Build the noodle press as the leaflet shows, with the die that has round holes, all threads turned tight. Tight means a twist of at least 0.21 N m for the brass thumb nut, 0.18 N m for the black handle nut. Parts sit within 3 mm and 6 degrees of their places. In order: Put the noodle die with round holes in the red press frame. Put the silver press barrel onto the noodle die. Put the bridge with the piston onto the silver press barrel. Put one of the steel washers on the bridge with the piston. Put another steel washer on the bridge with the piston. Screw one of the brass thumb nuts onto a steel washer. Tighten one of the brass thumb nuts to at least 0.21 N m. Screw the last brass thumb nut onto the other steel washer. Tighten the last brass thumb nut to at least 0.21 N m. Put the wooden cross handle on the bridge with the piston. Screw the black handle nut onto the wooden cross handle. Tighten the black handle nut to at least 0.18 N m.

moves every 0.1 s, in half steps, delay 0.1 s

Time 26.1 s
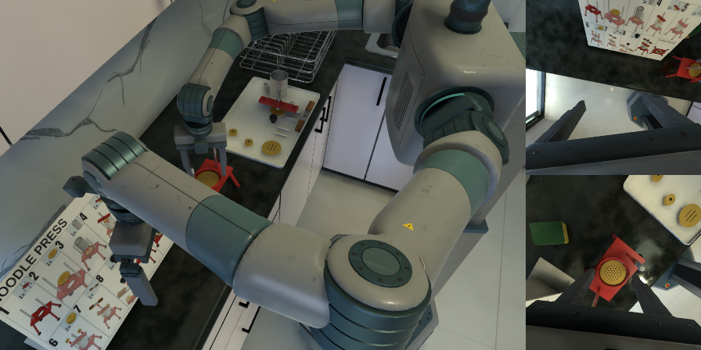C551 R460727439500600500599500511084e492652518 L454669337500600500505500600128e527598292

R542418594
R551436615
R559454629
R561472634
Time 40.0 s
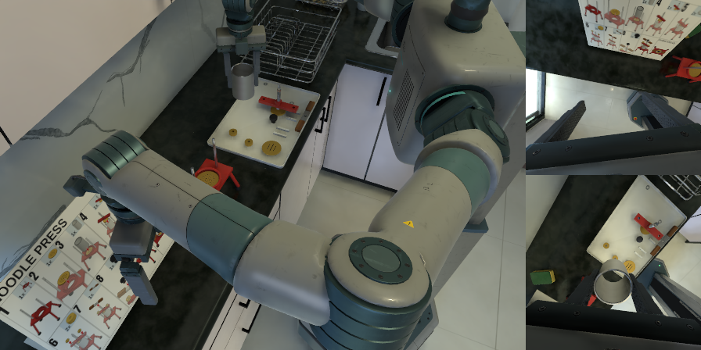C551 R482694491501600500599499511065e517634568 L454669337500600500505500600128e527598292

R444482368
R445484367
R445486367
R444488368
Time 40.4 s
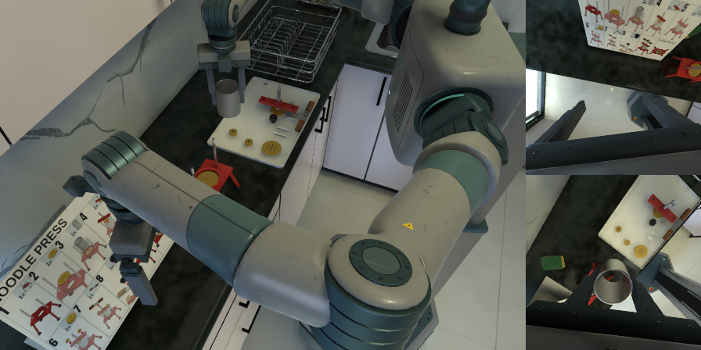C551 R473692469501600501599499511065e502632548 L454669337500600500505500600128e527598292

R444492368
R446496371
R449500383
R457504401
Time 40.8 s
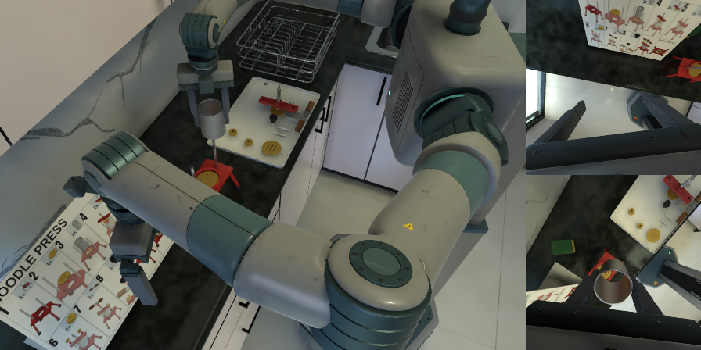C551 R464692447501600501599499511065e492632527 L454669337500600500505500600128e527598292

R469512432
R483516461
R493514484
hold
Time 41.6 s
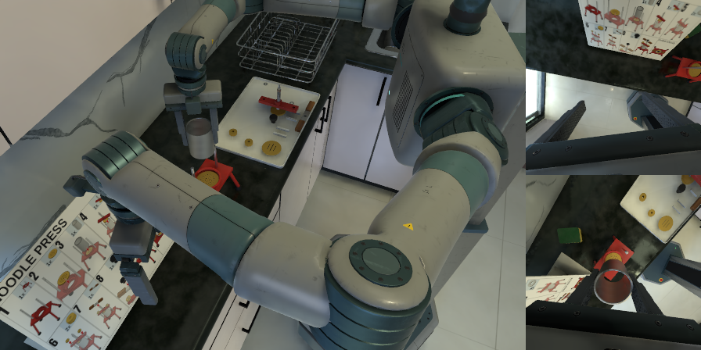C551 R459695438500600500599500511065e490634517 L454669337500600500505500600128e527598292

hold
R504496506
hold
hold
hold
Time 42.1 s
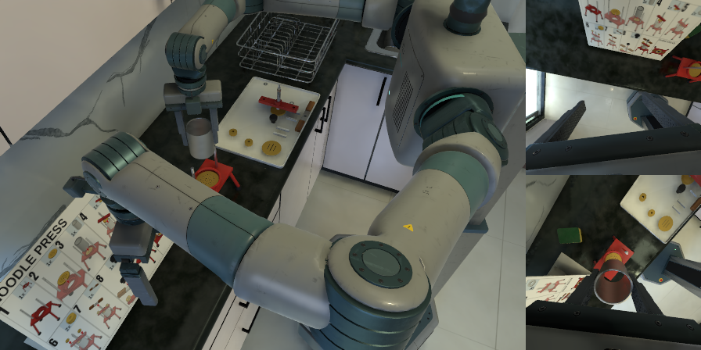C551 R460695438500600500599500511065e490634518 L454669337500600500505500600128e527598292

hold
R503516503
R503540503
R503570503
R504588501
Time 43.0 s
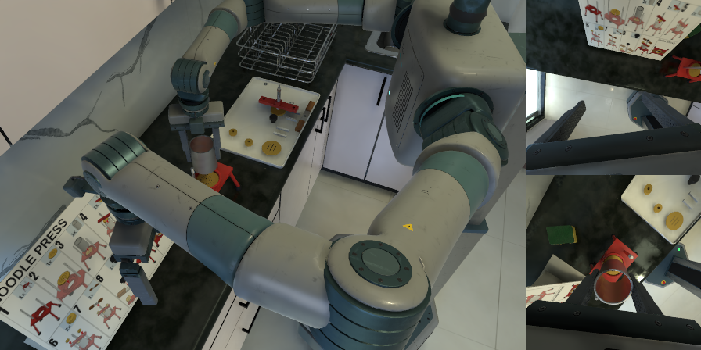C551 R460713438501600501599499511065e490644518 L454669337500600500505500600128e527598292

R504554501
R504536501
R503524503
R503518503
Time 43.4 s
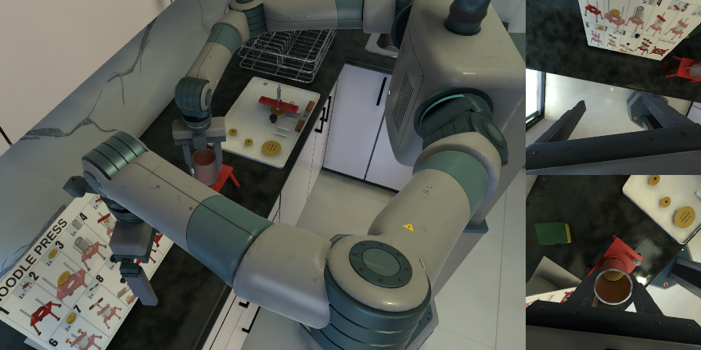C551 R460724438500600500599500511065e491651517 L454669337500600500505500600128e527598292

hold
R502504501
hold
hold
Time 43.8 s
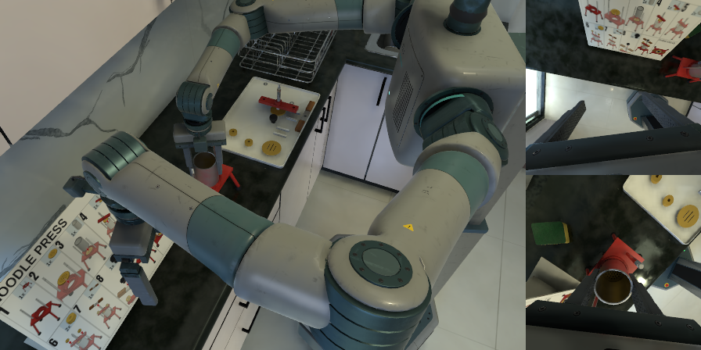C551 R460727438500600500599500511065e492652517 L454669337500600500505500600128e527598292

hold
R504500501500500500515
hold
hold
hold
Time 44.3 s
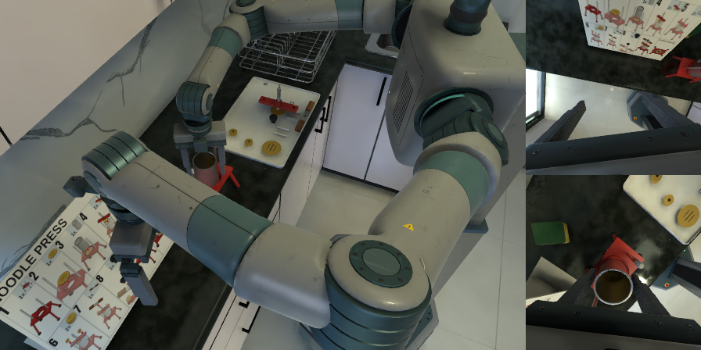C551 R460727438500600500599500511080e492652517 L454669337500600500505500600128e527598292

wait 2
R501476503
R501452503
R502414505
R507390509
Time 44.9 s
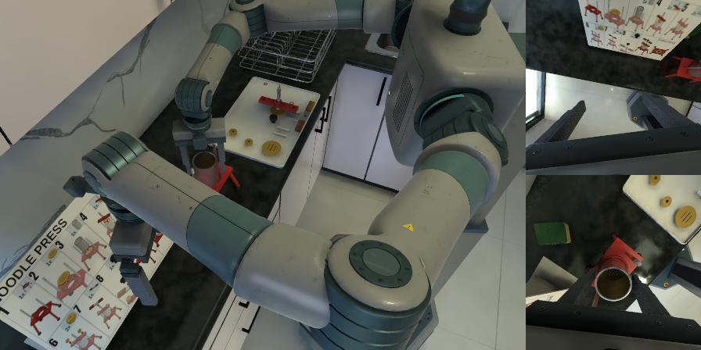C551 R460721438500600500599500511080e491649517 L454669337500600500505500600128e527598292

R516380526499494502500
R527388545500488500500
R542410574500480500500
R555430599501474498500
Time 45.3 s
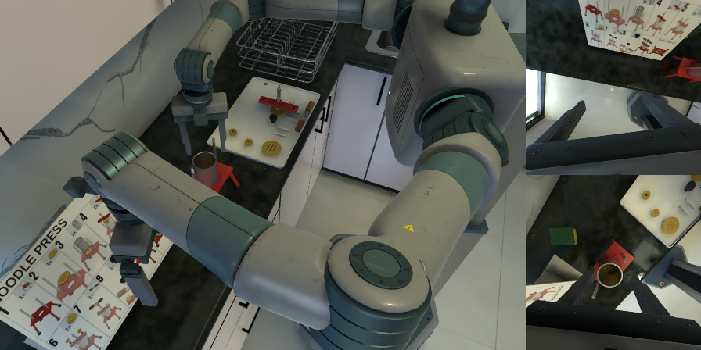C551 R463703444499600500599501516080e492639525 L454669337500600500505500600128e527598292

R565456618500468500500
R570476629501464498500
R573494632501462498500
R573506632501460498500
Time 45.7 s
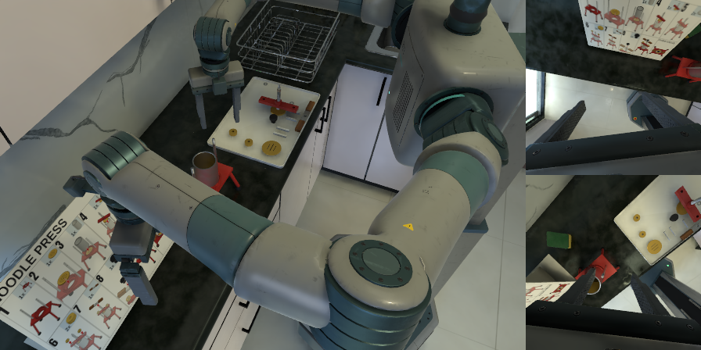C551 R473697464499600500594501534080e500636545 L454669337500600500505500600128e527598292

R573518630501460498500
R573524630501460498500
R573532630501460498500e598510612
R573536630501462498500
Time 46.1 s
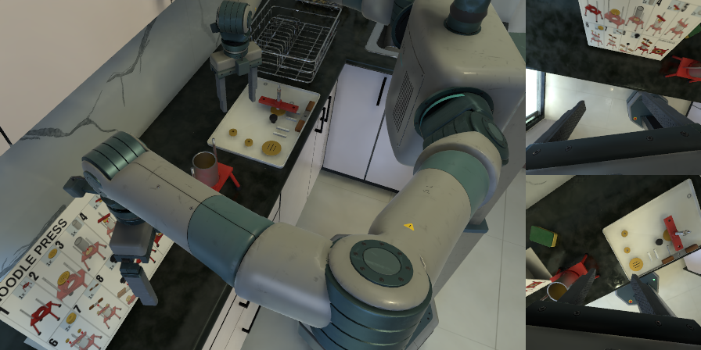C551 R483700482499600500585501552080e511638560 L454669337500600500505500600128e527598292

R572538627501462498500
R572542627501462498500
R571544625501462498500
R569546624503462499500
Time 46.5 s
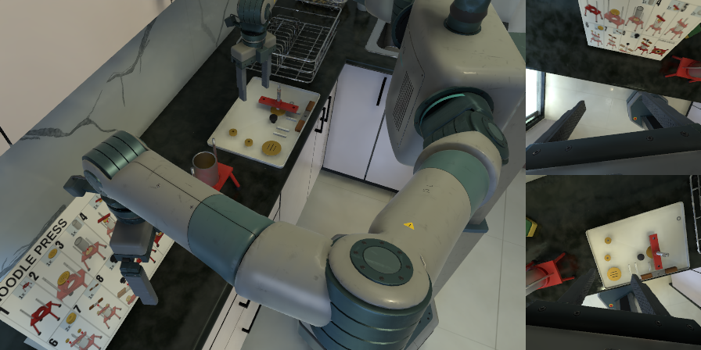C551 R496708506500600499570501572080e535640582 L454669337500600500505500600128e527598292

R570548622502462501500
R568550621502462501500
R568554617500464500500
R562552610501466498500
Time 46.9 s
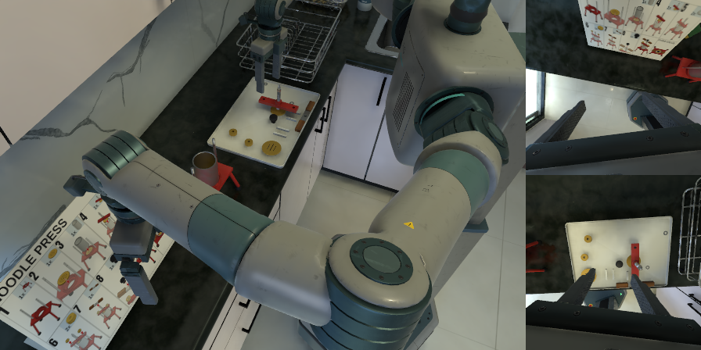C551 R505715523499600500555501584080e552641591 L454669337500600500505500600128e527598292

R552546591501472498500
R538536567502478501500
R524522537
R510510517502494501500
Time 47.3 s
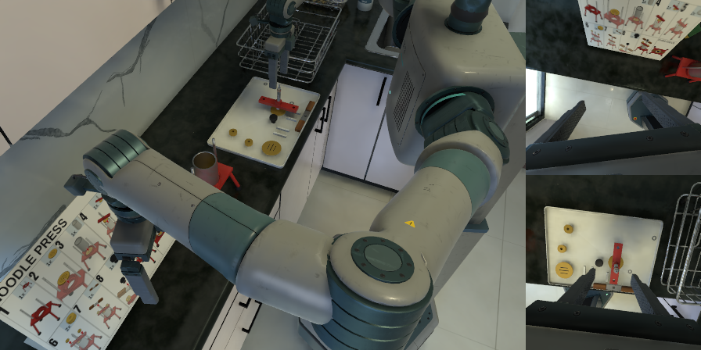C551 R513722538500600499541501591080e571640598 L454669338500600500505500600128e527598292

hold
hold
hold
hold
hold
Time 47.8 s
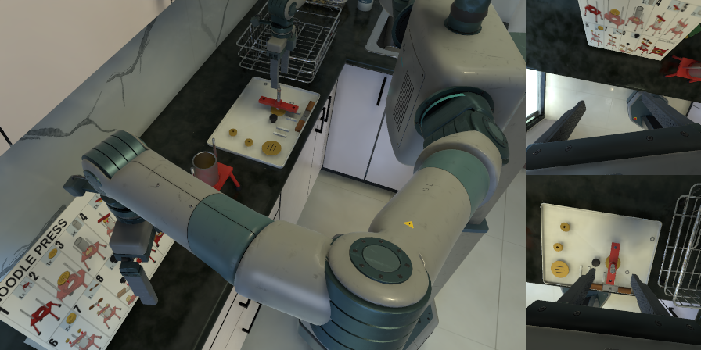C551 R513723539500600500540500592080e573640598 L454669337500600500505500600128e527598292

hold
R501498496
hold
R501498496
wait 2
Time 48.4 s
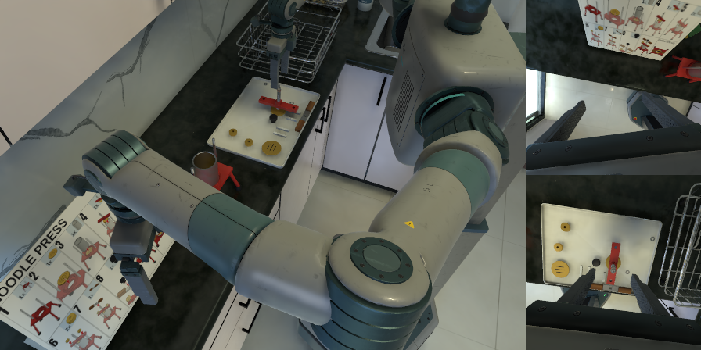C551 R513723539500600500540500592080e573640598 L454669337500600500505500600128e527598292

R503514499500500500466
R503532499
R503556499
R503570499e483516495
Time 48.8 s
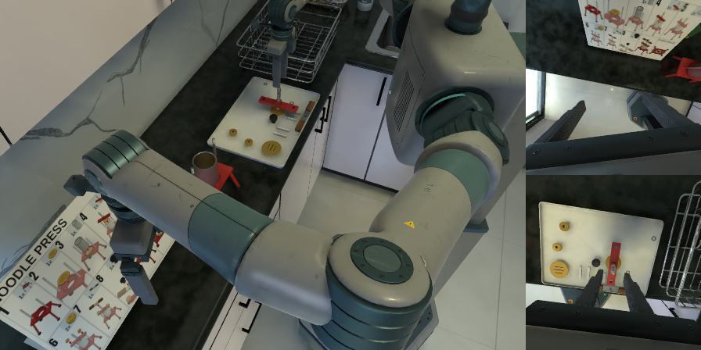C551 R513726539500600500540500592046e572641598 L454669337500600500505500600128e527598292

R503582499
R503586499
R503584499
R503580499
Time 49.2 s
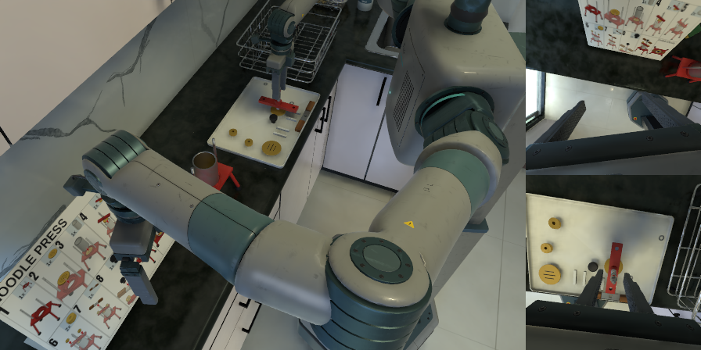C551 R513740539500600500540500592046e570644597 L454669337500600500505500600128e527598292

R502566501
R502550501
R502528501
R503512499
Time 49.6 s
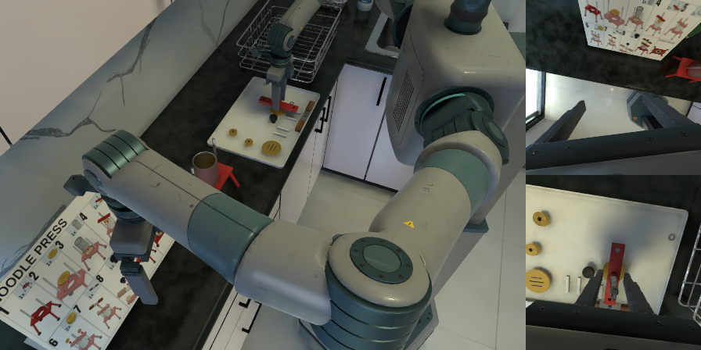C551 R513751539500600500540500592046e567649595 L454669337500600500505500600128e527598292

hold
hold
hold
R502498501500500500493
hold
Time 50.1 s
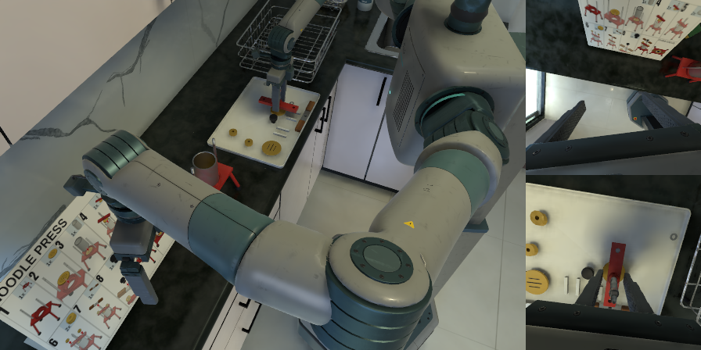C551 R513752539500600500540500592046e567650595 L454669337500600500505500600128e527598292

R502498501500500500493
hold
R503498499500500500493
hold
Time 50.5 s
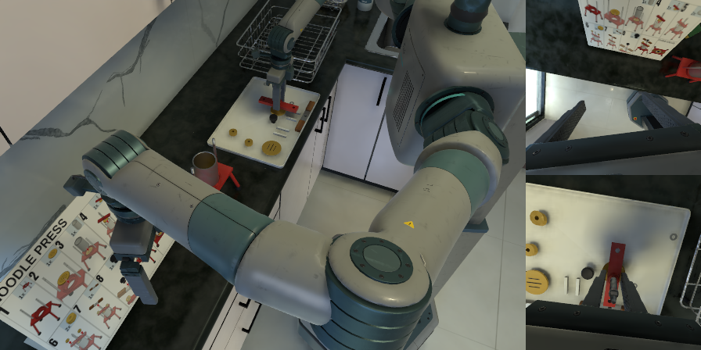C551 R513752539500600500540500592033e567649595 L454669337500600500505500600128e527598292

R501498498500500500493
hold
hold
R501498498500500500504
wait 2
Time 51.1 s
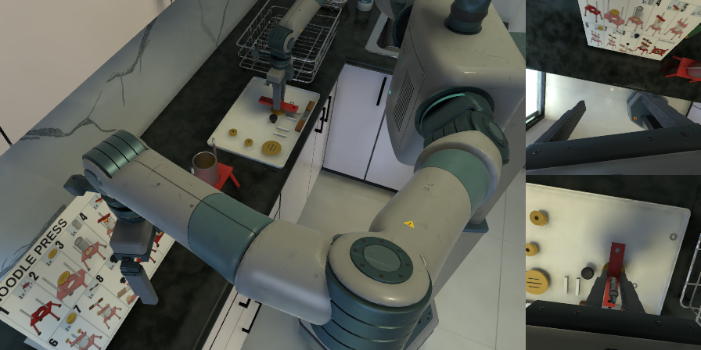C551 R513752539500600500540500592028e567650595 L454669337500600500505500600128e527598292

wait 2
R501480498
R500458496
R493426486499504502500
R488404471499510502500
R477390450500518500500
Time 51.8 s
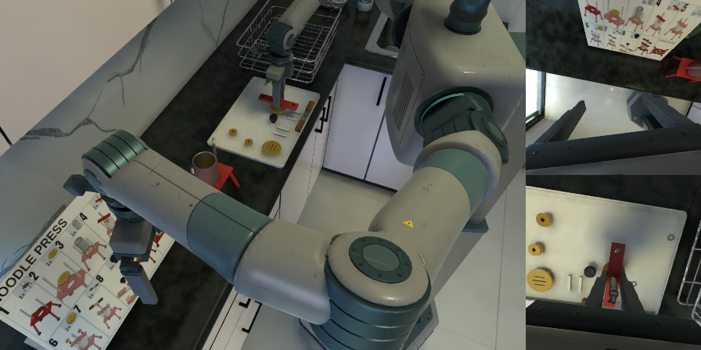C551 R513745538500600500540500591028e567647596 L454669338500600500505500600128e527598292

R466388433500526500500e438480484
R456394416500532500500
R451404407500538500500
R448412402500542500500
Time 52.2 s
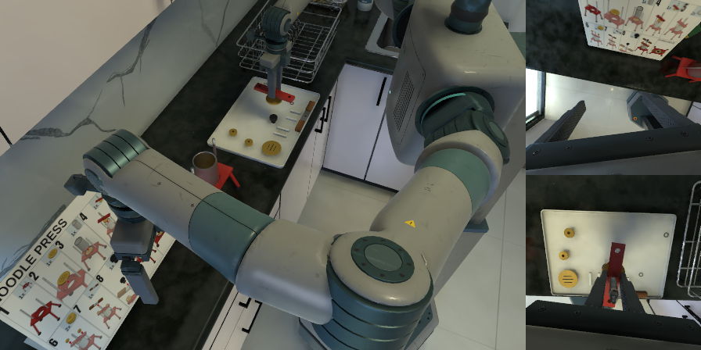C551 R507728527500600500554500584028e556644592 L454669337500600500505500600128e527598292

R448418398500546500500
R445424394500548500500
R444430392500548500500e376488427
R443434389499550502500e379482420
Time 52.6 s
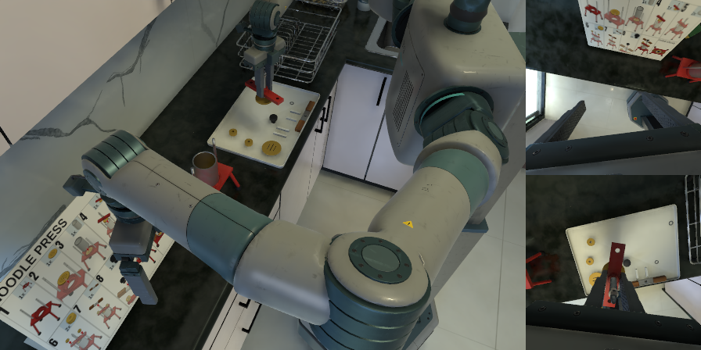C551 R498715510500600500574499568028e536643583 L454669337500600500505500600128e527598292

R442436387499550502500e386480418
R442440387499552502500e390480409
R442442387499552502500e393480400
R440446384499552502500e399478396
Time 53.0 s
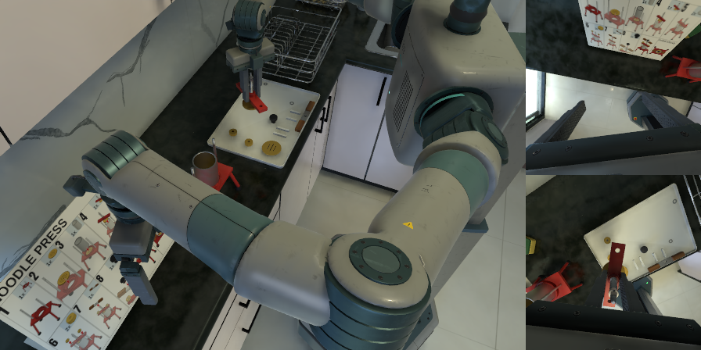C551 R488705492500600500590500544028e518640568 L454669337500600500505500600128e527598292

R440448384499552502500e407476392
R439452383499554502500
R439456383499554502500
R439462383499556502500
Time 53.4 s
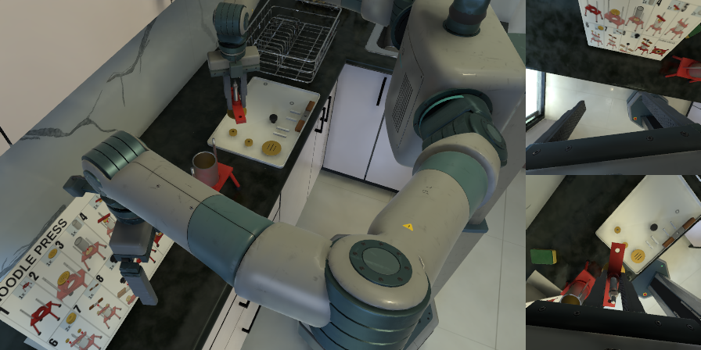C551 R479698475500600501598500519028e507637555 L454669337500600500505500600128e527598292

R439466381497556501500
R437470381497556501500
R439478383499554502500
R445492394499550502500
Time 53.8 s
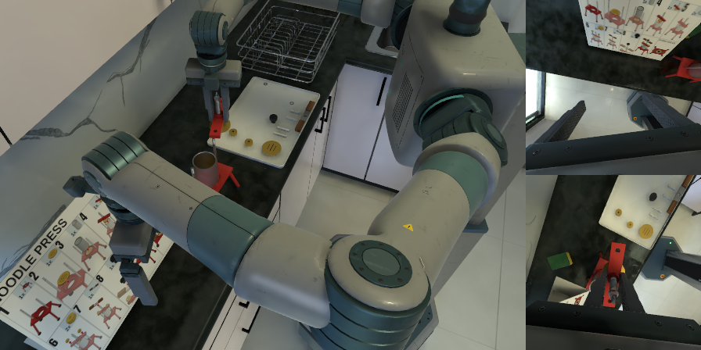C551 R469693455501600500599499487028e496634535 L454669337500600500505500600128e527598292

R455506413499542502500
R471520443499528502500
R484526470499516502500
R495520491
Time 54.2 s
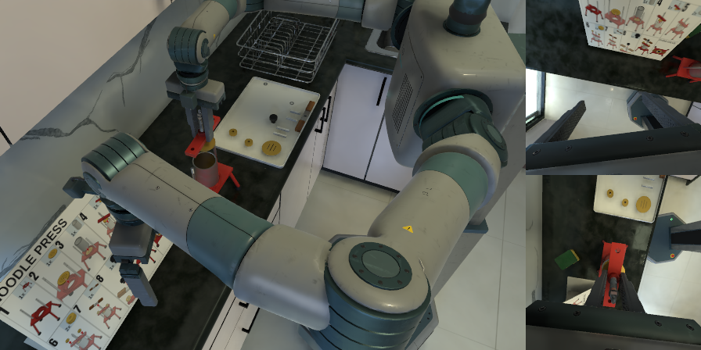C551 R460693439501600500593499462028e490634518 L454669337500600500505500600128e527598292

hold
hold
hold
hold
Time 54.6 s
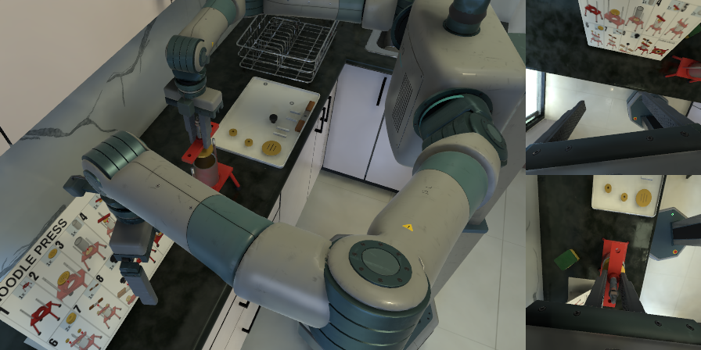C551 R459696438500600500591500459028e490636517 L454669337500600500505500600128e527598292

hold
hold
R502496505
hold
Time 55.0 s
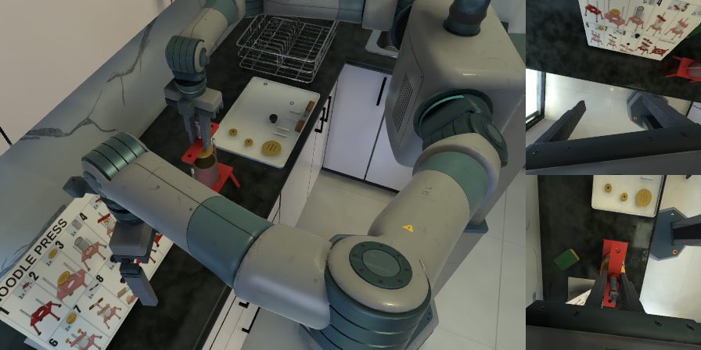C551 R459696438500600500591500460028e490636517 L454669337500600500505500600128e527598292

hold
hold
hold
R506516502
R505534504
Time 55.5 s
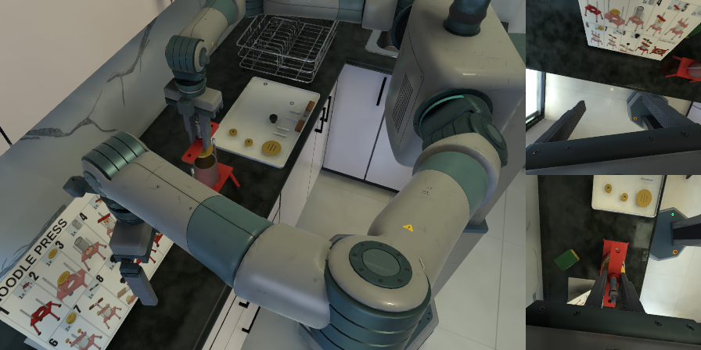C551 R459697438500600500591500460028e490636517 L454669337500600500505500600128e527598292

R505546504
R503542503
R502532501
R504526501
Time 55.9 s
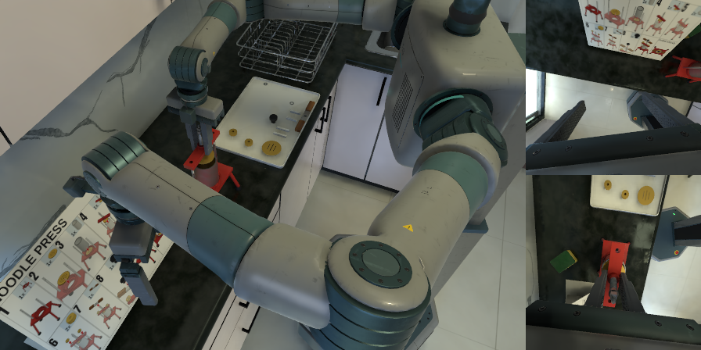C551 R460705438500600500591500460028e490640518 L454669337500600500505500600128e527598292

R502526501
R503534503
R503536503
R503534503
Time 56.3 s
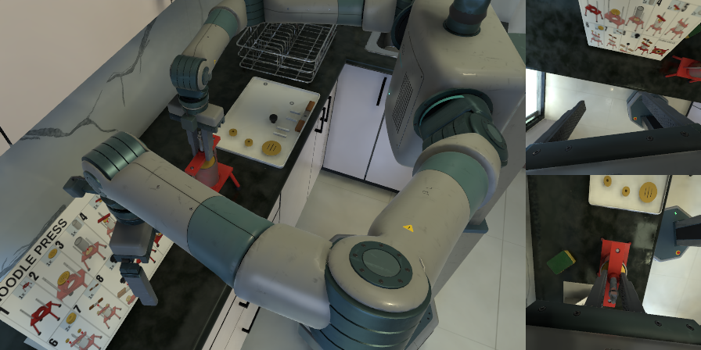C551 R460710438500600500591500460028e490644518 L454669337500600500505500600128e527598292

R503520503
hold
hold
R504502501499500502516
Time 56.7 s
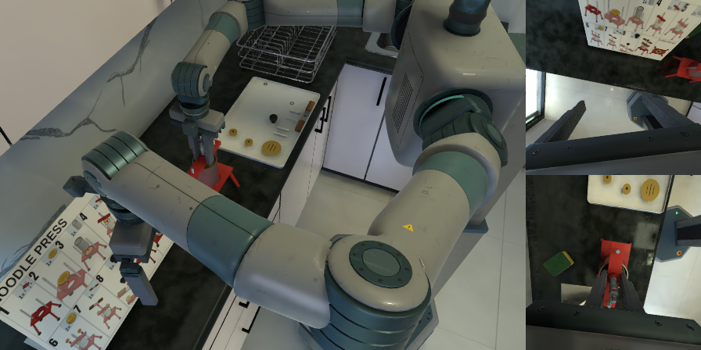C551 R459713438500600501591500460028e491645517 L454669337500600500505500600128e527598292

hold
hold
hold
hold
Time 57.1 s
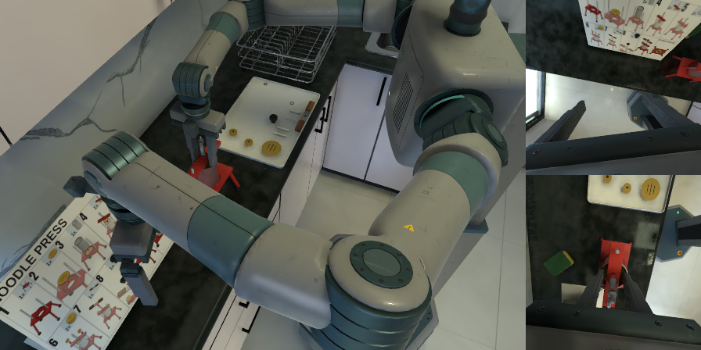C551 R460713438500600500591500460044e491646518 L454669337500600500505500600128e527598292

hold
R507486514
R516474530
R527456558
R539450582
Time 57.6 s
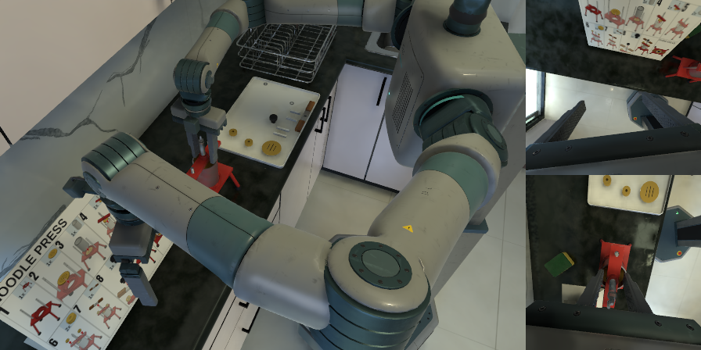C551 R461711440500600500591500460044e491645519 L454669337500600500505500600128e527598292

R550458603
R556478614
R563502619
R564518620e561510612
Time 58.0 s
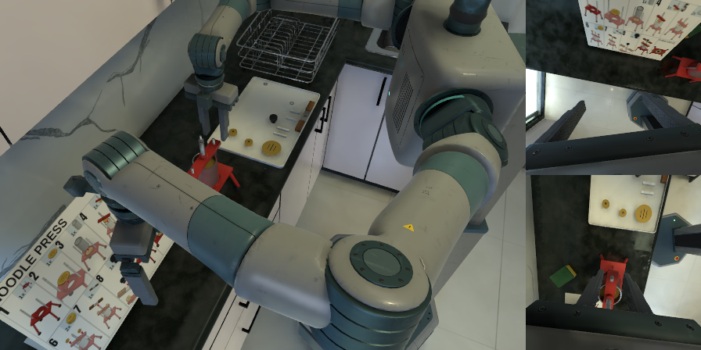C551 R468705457499600500591501460044e496641535 L454669337500600500505500600128e527598292

R570532618e568514611
R570538616e572512606
R573544615
R571544614
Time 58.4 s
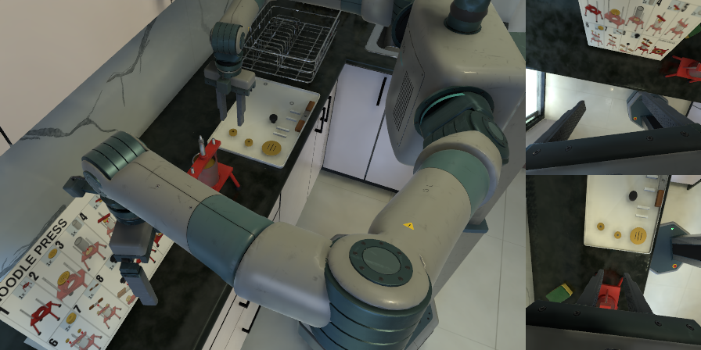C551 R480712478499600500591501460044e510644558 L454669337500600500505500600128e527598292

R572546612
R572548612501500498500
R573552610
R571552608
